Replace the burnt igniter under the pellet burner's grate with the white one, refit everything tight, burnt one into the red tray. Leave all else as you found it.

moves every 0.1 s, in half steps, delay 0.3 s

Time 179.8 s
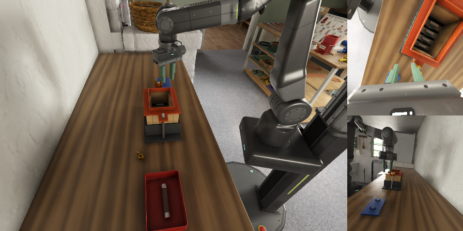C542 R497593407500600500423500436033e581502385

R474500498499482502500
R468498516499482502500
R463498530500482500500
R471500533500482500500
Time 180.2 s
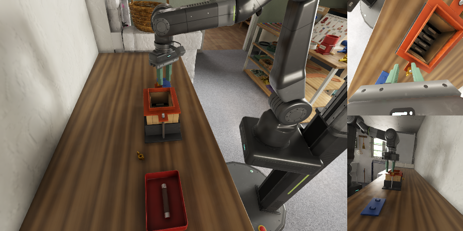C542 R492593404500600500433500426033e577504385

R487500528500484500500
R499498514
R504498505500498503500
hold
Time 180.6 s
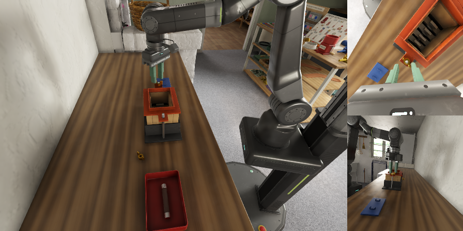C542 R485593410501600499444500417034e570507387

hold
R502498501
R505498506501496498500
R510498517500488500500
